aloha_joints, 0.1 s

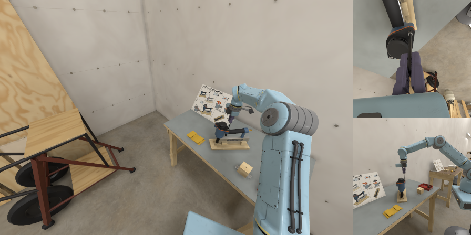R joints 1 44 18 67 -38 85 -120, 676 88 1096, -1 -1 -100, -93 -37 1, 4. Torso joints 583. Camera 21 214 1582, 73 27 -63, 34 -94 0
[0.014, 0.775, 0.310, 1.164, -0.663, 1.481, -2.092, 0.06, 0.583]

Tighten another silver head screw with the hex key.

[0.048, 0.778, 0.368, 1.173, -0.701, 1.484, -2.350, 0.00, 0.583]
